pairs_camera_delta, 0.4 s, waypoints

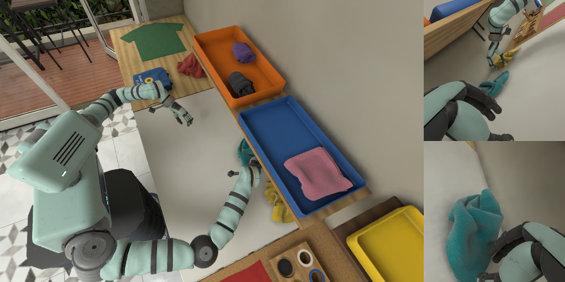R 192 126 918, 16 45 88, 41 -84 36, 25, tips 13 21 104, 18 58 105, 4 58 105. L -133 -87 969, 19 64 74, -90 -19 39, 30, tips 12 -18 104, 18 -61 105, 3 -61 105. Base. Camera 1696, 1 -51 -86

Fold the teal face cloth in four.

R: position x=+8 y=+8 z=+27 rotation rx=+1.7 ry=-4.4 rz=+9.8 grip=+14 thumb thumb_x=+0 thumb_y=-9 thumb_z=+0 index index_x=+0 index_y=+8 index_z=+0 middle middle_x=+0 middle_y=+8 middle_z=+0 | L: position x=+0 y=+0 z=+0 grip=+1 thumb thumb_x=+0 thumb_y=+0 thumb_z=+0 index index_x=+0 index_y=+1 index_z=+0 middle middle_x=+0 middle_y=+0 middle_z=+0 | base forward=+0 left=+0 turn_left=+0.0
